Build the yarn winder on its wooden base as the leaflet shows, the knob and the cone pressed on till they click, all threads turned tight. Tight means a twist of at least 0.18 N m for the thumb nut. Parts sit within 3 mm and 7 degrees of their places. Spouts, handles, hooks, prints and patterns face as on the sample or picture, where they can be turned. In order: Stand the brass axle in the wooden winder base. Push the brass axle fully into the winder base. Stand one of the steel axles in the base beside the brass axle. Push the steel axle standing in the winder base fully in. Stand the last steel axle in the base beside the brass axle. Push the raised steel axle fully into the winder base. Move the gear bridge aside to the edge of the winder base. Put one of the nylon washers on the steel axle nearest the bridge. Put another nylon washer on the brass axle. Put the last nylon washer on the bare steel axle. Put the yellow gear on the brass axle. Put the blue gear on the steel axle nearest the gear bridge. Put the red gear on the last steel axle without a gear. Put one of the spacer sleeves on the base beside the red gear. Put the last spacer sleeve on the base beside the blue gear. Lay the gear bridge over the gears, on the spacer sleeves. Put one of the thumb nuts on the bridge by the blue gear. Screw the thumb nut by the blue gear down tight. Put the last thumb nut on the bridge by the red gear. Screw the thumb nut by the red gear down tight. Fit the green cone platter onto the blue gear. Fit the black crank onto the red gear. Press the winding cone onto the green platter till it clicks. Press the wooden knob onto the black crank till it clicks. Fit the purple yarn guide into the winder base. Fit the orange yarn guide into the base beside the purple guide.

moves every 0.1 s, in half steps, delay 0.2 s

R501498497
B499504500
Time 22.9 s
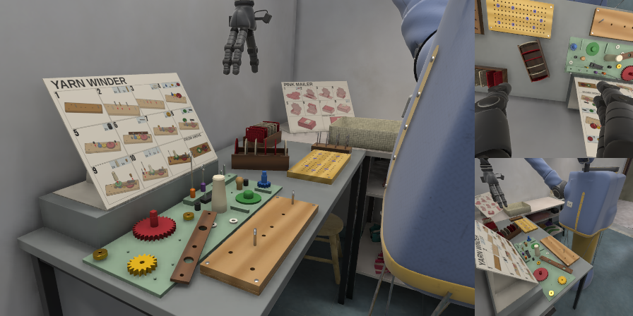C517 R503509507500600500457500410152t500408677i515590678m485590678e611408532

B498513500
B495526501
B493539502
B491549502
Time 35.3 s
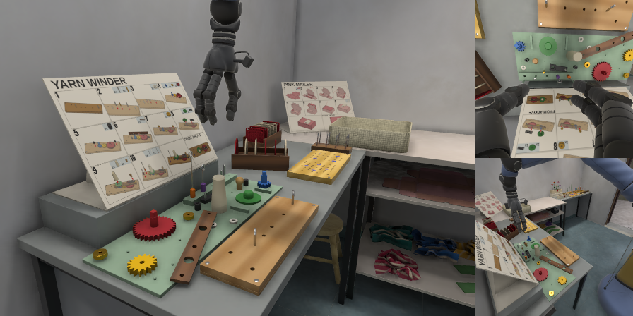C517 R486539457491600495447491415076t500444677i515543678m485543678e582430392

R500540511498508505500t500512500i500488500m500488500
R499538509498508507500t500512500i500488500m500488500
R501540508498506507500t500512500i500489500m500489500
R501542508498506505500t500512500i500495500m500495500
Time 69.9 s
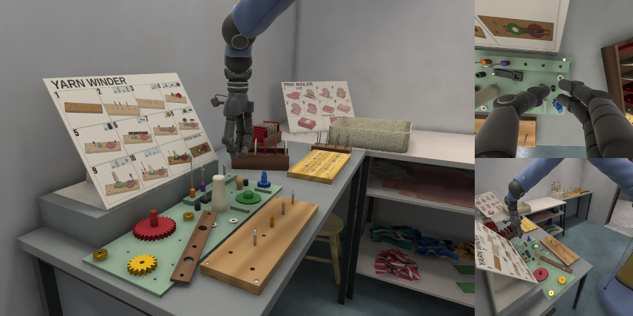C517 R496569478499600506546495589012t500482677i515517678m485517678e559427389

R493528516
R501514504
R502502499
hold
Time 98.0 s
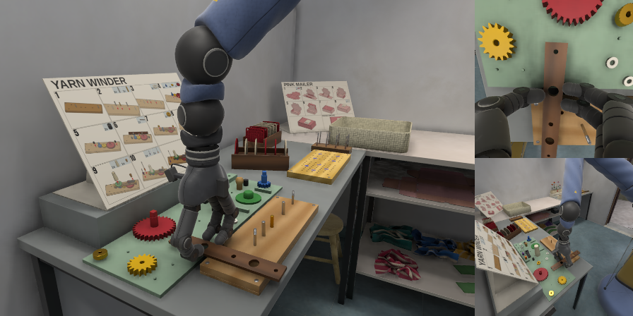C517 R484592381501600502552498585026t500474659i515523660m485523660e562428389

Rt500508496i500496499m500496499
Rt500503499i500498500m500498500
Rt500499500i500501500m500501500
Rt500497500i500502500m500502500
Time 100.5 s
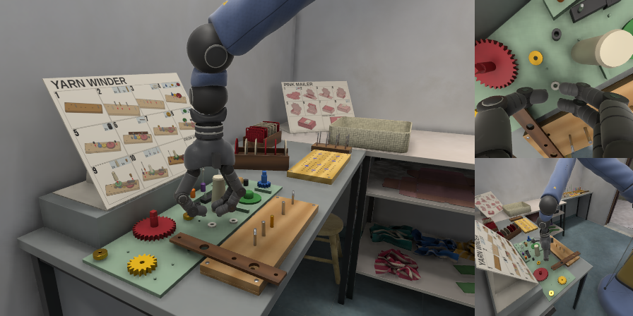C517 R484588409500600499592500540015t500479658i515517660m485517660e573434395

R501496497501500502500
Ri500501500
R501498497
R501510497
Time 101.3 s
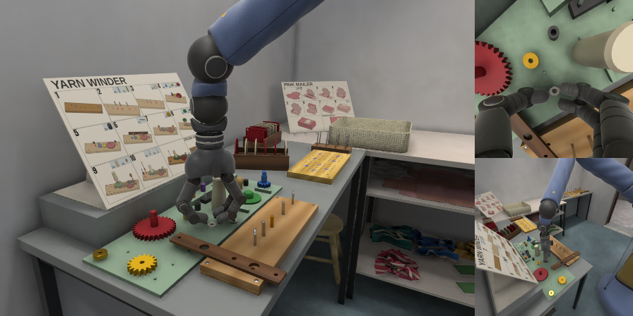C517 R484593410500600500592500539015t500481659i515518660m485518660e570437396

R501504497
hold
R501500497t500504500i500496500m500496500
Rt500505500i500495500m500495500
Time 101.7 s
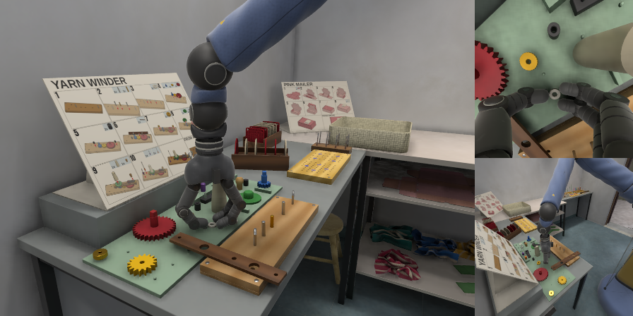C517 R484596410500600501592499539015t500481658i515518660m485518660e569438396

Ri500495500
Rt500504500i500495500m500495500
Rt500498500i500501500m500495500
Rt500499500i500499500m500500501
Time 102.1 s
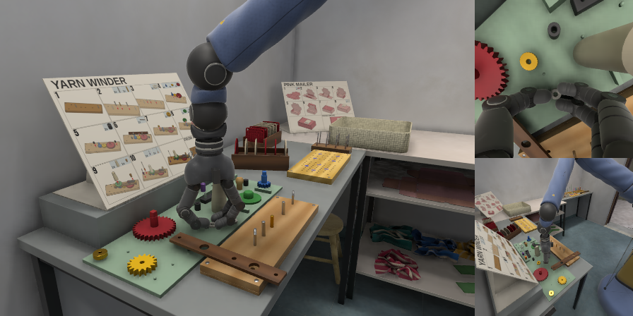C517 R484596410500600501592499539007t500485658i515515660m485513660e569438396

Rt500501499i500498499m500500499
Rt500503499m500500499
Ri500498499
Rm500499500
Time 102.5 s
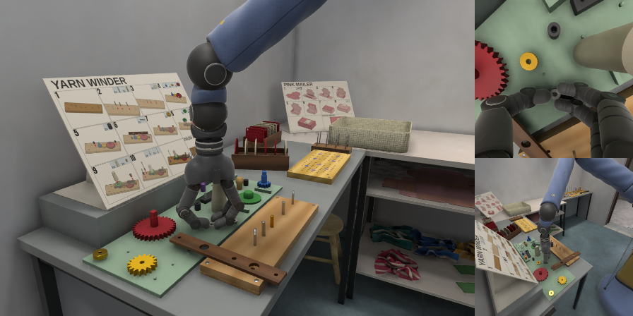C517 R484596410500600501592499539006t500484658i515514660m485512660e569438396

Ri500497499
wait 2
R501490497
R503476497500502500500
R510460492500508500500
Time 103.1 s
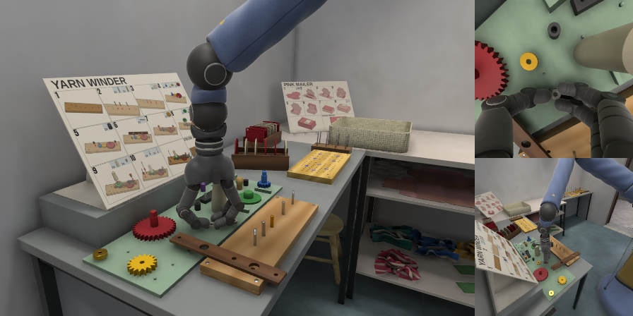C517 R484596410500600501592499539006t500485658i515514660m485512659e569438396

R519448488500516500500
R533442481500524500500
R544442474500532500500
R549450472500536500500
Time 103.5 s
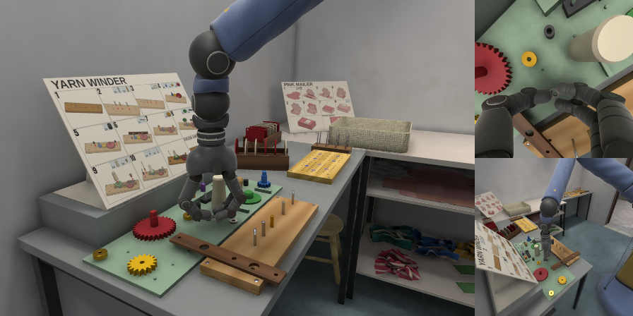C517 R486589409500600501594500533005t500485658i515514660m485512660e574435395

R549458472499536498500
R552464469499536498500
R554464468499536498500
R558464467499534498500
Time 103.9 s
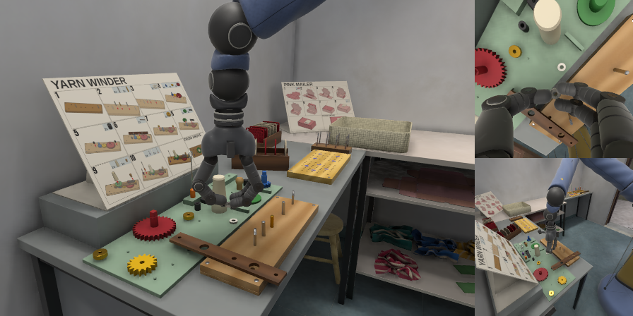C517 R496578404499600501600500509005t500485658i515514660m485512660e590433393

R554468468499530498500
R546478474499522498500e552512497
R535490480499514498500
R523506487
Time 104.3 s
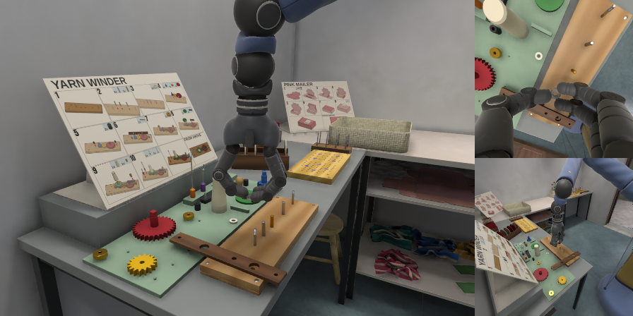C517 R507571398499600501599501484005t500485658i515514660m485512660e605433391

R512512493501504497500
R505510496
hold
hold
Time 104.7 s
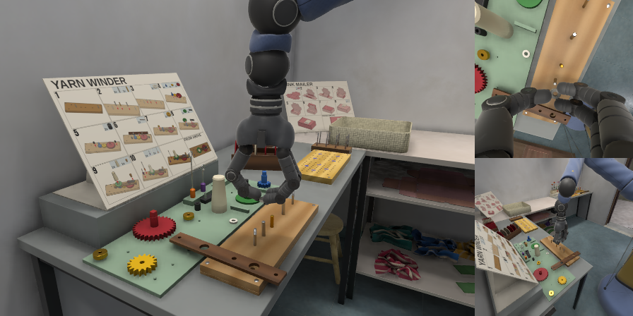C517 R513572395500600501597500477005t500485658i515514660m485512660e610435391

hold
R501498497
R499502498
R499506498
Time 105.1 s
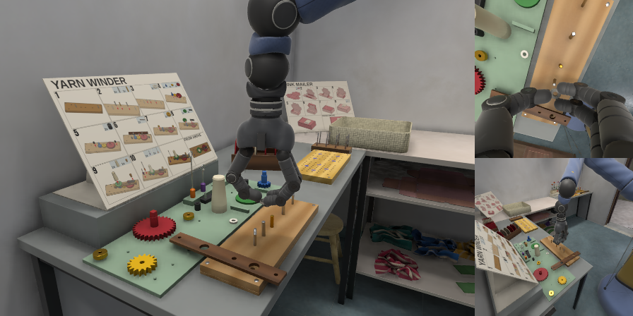C517 R513573395501600501597500477005t500485658i515514660m485512660e610435391

R501508497
R501508497
R501508497
R499508498
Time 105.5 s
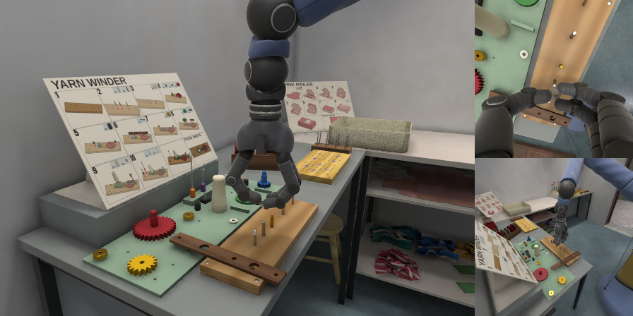C517 R513574395501600501597499477005t500485658i515514660m485512660e609436392

R499508498
R499506498
R501506497
R501506497
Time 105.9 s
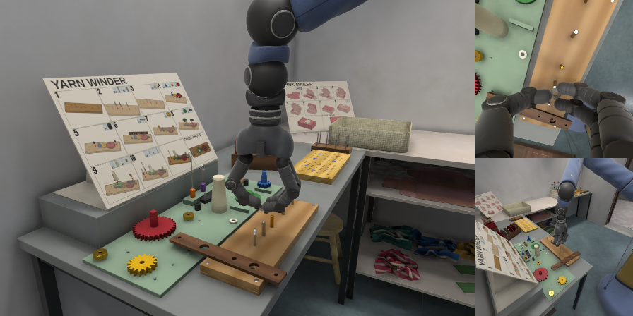C517 R513577395501600501597500477005t500485658i515514660m485512660e608437393

R501508497
R499508498
R499508498
R501506497
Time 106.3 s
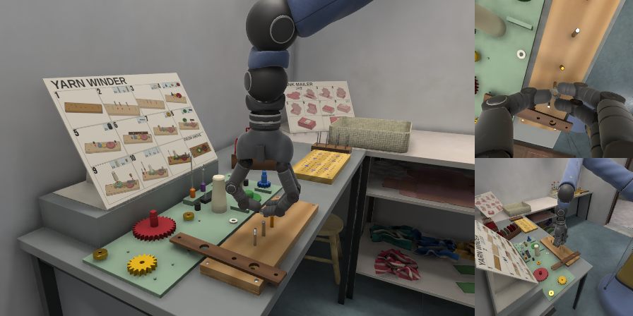C517 R513579395501600501597500477005t500485658i515514660m485512660e608438394

R501506497
R501508497
R501508497
R501506497
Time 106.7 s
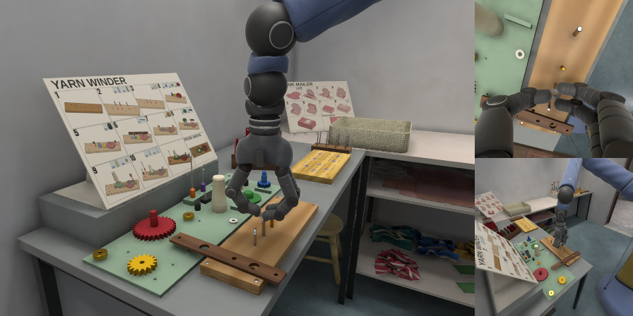C517 R513581395501600501597500477005t500485658i515514660m485512660e607439395

R501504497
R501502497
R501502497
R501502497
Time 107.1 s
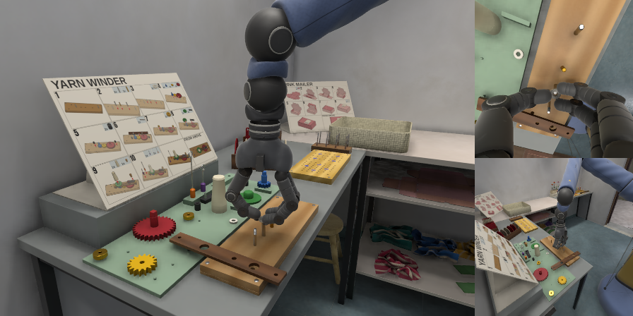C517 R513583395501600501597500477005t500485658i515514660m485512660e606441395

R501502497
R501504497
R501506497
R501508497
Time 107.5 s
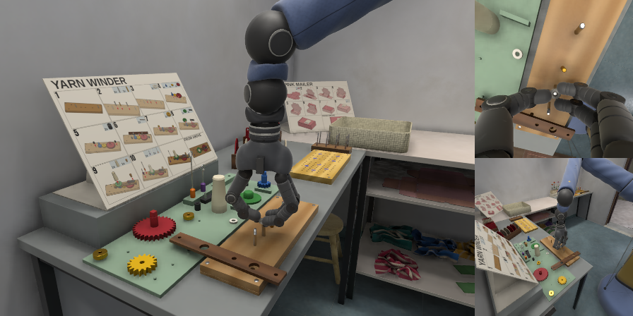C517 R513584395501600501597500477005t500485658i515514660m485512660e606441396

R501508497
R501508497
R501508497
R501508497
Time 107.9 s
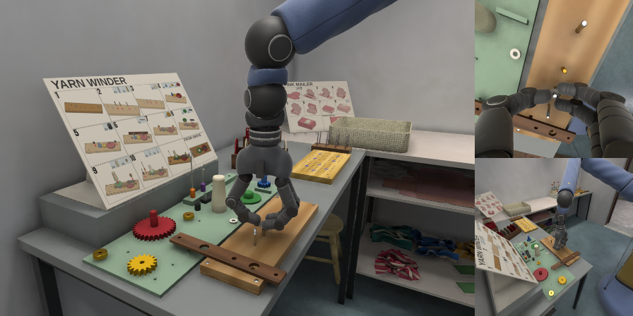C517 R513587395501600501597499477005t500485658i515514660m485512660e606443396

R501508497
R501508497
R502510499
R502510499
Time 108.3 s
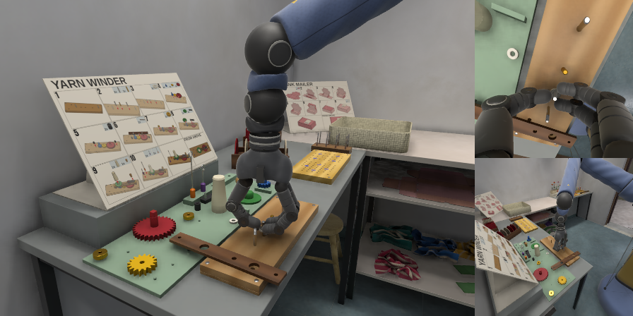C517 R513589395501600501597500477005t500485658i515514660m485512660e605444397

R501508497
R501506497
R501504497
hold
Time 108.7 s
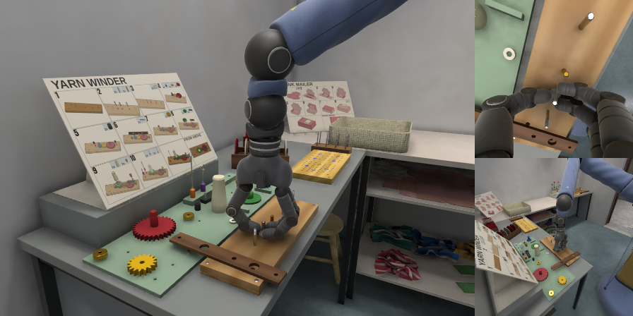C517 R513592395501600501597500477005t500485658i515514660m485511660e604446398

hold
R501496497
hold
R501498497
